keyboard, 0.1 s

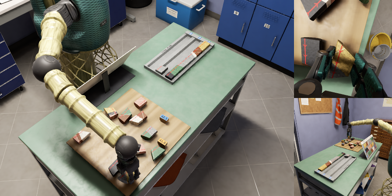R -78 1141 517, -1 100 0, 68 0 -73, 47. Base. Camera 1210, 0 77 64, 100 0 0

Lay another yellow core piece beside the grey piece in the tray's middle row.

> d2 r10 w8 x8
